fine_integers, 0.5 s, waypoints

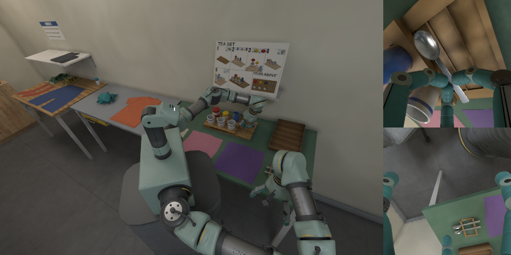R 410 -191 197, 0 0 -100, 0 100 0, 142, tips 0 -82 147, 71 41 147, -71 41 147. L 552 408 48, -22 26 -94, 71 -61 -34, 5, tips 0 16 132, 7 -3 132, -7 -4 132. Base. Camera 120 -455 892, 5 75 -66, 98 -18 -13
40986,-19105,19682,5,-31395,2,14210,0,-8182,14668,7070,4081,14674,-7069,4079,14674,55185,40792,4844,-25518,-11529,1378,477,0,1564,13211,661,-342,13237,-699,-407,13227,0,0,0

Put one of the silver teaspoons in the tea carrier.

40989,-19099,19683,4,-31397,13,14210,0,-8180,14669,7067,4080,14675,-7068,4079,14675,53879,41979,3448,-25517,-11505,1366,0,0,1232,13031,258,-94,12958,-304,-134,12947,2,-5,3
